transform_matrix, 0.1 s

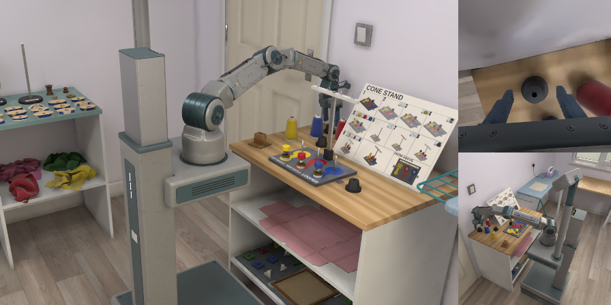R 784 133 814, 16 -2 -99, -14 -99 0, 68. Base. Camera -706 -1329 1524, 50 77 -39, 84 -54 1
matrix: 0.977 -0.139 0.163 0.784 -0.138 -0.990 -0.019 0.133 0.164 -0.003 -0.986 0.814; gripper: 0.068
base: 0.000 0.000 0.000

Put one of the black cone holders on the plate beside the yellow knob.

matrix: 0.977 -0.138 0.163 0.784 -0.137 -0.990 -0.020 0.134 0.164 -0.003 -0.987 0.809
